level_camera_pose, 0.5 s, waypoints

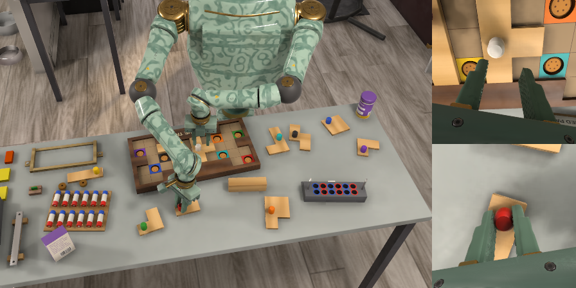R -113 1304 829, -14 98 -15, -72 0 69, 20. L -46 1237 1067, 0 100 -1, 100 0 -3, 37. Base. Camera 2195, 0 76 65, 100 -1 0
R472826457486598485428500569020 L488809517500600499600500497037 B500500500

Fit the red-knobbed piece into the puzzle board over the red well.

R472824457486598486428500569000 L521809483497599489595500470037
